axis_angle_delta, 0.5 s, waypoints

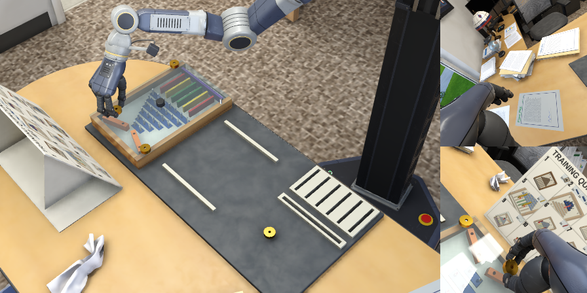R 484 -583 108, 0 0 -100, 100 8 0, 19, tips 15 30 124, 24 63 126, 6 64 125, -10 42 56, -22 42 51. L 371 333 413, 0 0 -100, -100 0 0, 96, tips 15 12 123, 21 -106 124, 4 -106 125, -13 -107 122, -28 -104 102. Base. Camera 1179 297 1189, -52 -40 -76, -58 82 -4

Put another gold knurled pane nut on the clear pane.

right position: -0.7 -7.2 -0.9; rotation: -0.33 -0.25 -0.91 1.4; gripper: 0.5; thumb: 0.1 1.5 -0.4; index: -0.1 -0.8 -0.3; middle: 0.0 -0.8 -0.3; ring: 0.0 0.0 0.0; little: 0.0 0.0 0.0
left position: 0.0 0.0 0.0
base: 0.0 0.0 0.0
